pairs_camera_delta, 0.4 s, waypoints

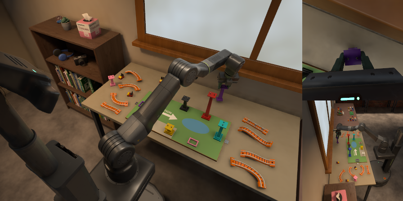R 462 -86 1189, 5 51 86, 100 4 -8, 42. Base. Camera 1706, -2 -72 -70

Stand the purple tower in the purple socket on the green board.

position x=-149 y=-64 z=-11 rotation rx=+0.2 ry=-11.7 rz=-11.3 grip=-10 | base forward=+0 left=+0 turn_left=+0.0
